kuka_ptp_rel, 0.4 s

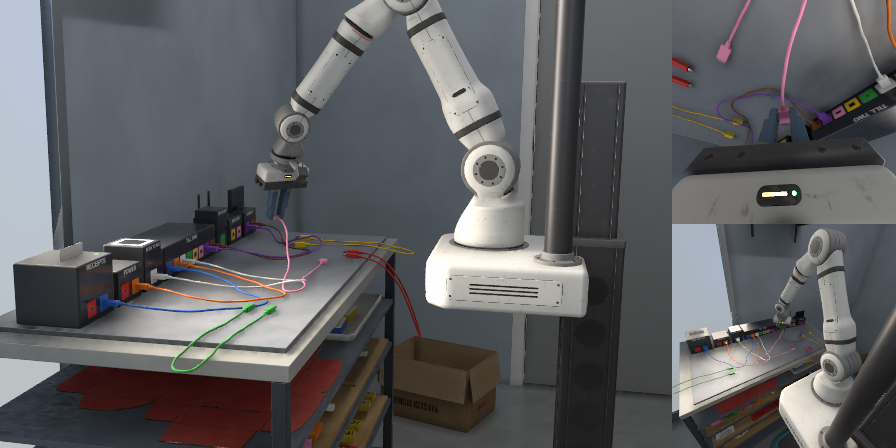R joints 2 21 122 -34 25 72, 548 -66 131, 25 -24 -94, 70 72 0, 16. Torso joints 546. Base. Camera -19 1758 434, 22 -96 -17, -97 -23 0

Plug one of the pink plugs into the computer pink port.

PTP_REL {A1 2.53, A2 4.25, A3 -6.53, A4 24.57, A5 -5.40, A6 -52.12}
GRIP(0.0)
